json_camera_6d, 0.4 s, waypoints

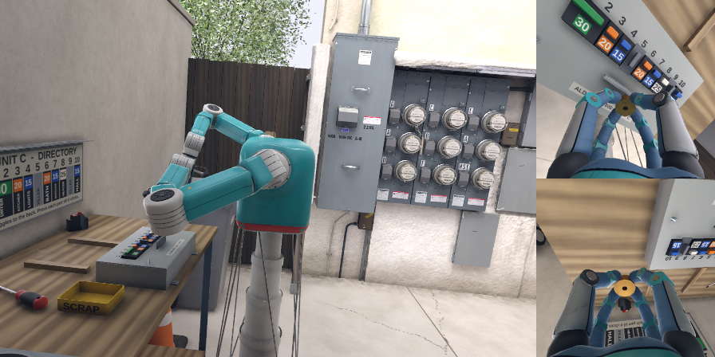R -371 53 1414, -35 93 6, -67 -20 -71, 20, tips 0 -18 122, 16 0 123, 0 16 123, -18 0 122. L -345 157 1166, -32 91 25, -93 -35 8, 21, tips 0 17 122, 17 0 122, 0 -17 122, -17 0 122. Base. Camera 521, 9 -98 -17
{"right": {"position": [-0.371, 0.053, 1.414], "rotation": [0.651, 0.293, -0.700, -0.673, -0.203, -0.711], "gripper": 0.020, "thumb": [0.000, -0.018, 0.122], "index": [0.016, 0.000, 0.123], "middle": [0.000, 0.016, 0.123], "ring": [-0.018, 0.000, 0.122]}, "left": {"position": [-0.345, 0.157, 1.166], "rotation": [-0.159, 0.211, -0.965, -0.933, -0.352, 0.077], "gripper": 0.021, "thumb": [0.000, 0.017, 0.122], "index": [0.017, 0.000, 0.122], "middle": [0.000, -0.017, 0.122], "ring": [-0.017, 0.000, 0.122]}, "base": [0.000, 0.000, 0.000]}

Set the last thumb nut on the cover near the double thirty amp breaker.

{"right": {"position": [-0.341, 0.106, 1.341], "rotation": [0.935, 0.215, -0.283, -0.303, 0.068, -0.951], "gripper": 0.006, "thumb": [-0.001, 0.004, 0.109], "index": [-0.017, 0.002, 0.098], "middle": [-0.003, -0.018, 0.097], "ring": [0.016, 0.002, 0.098]}, "left": {"position": [-0.346, 0.166, 1.111], "rotation": [0.489, 0.317, -0.813, -0.828, -0.123, -0.547], "gripper": 0.006, "thumb": [0.000, -0.006, 0.108], "index": [-0.016, 0.000, 0.098], "middle": [0.000, 0.015, 0.099], "ring": [0.016, 0.000, 0.098]}, "base": [0.000, 0.000, 0.000]}
